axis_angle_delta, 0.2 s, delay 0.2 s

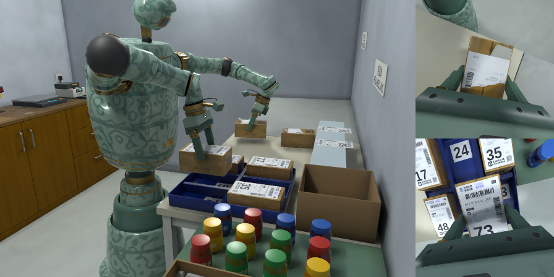R 395 -209 145, 24 0 -97, 0 -100 0, 82. L 389 376 78, -40 -5 -91, -13 99 0, 81. Base. Camera 737 -1071 475, -35 89 -30, 93 36 -2

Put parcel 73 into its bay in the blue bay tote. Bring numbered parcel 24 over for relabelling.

right position: 0.1 -6.1 -4.1; rotation: 0.58 -0.02 -0.81 0.2; gripper: 7.7
left position: 2.7 -9.6 0.1; rotation: -0.03 -0.09 1.00 2.3; gripper: 7.6
base: 0.0 0.0 0.0
